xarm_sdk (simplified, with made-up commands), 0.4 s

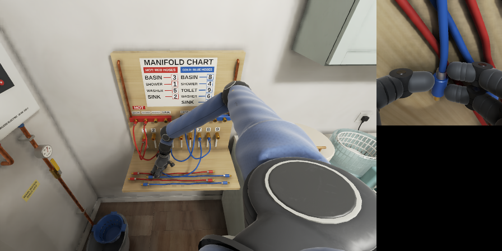R 755 -506 7, 20 10 -98, -15 99 7, 12, tips 0 -17 157, 15 18 158, -15 17 160. Base. Head -48 37. Camera 114 -74 965, 53 -59 -60, -74 -67 0
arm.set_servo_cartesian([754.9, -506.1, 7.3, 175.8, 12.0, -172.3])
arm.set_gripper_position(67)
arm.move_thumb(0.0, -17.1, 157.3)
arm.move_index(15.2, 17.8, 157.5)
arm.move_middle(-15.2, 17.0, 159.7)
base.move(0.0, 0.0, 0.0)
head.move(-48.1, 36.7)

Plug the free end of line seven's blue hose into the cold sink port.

arm.set_servo_cartesian([756.9, -522.4, 15.4, 176.0, 12.0, -172.2])
arm.set_gripper_position(0)
arm.move_thumb(0.0, -13.9, 156.3)
arm.move_index(15.2, 14.7, 158.1)
arm.move_middle(-15.2, 13.9, 158.5)
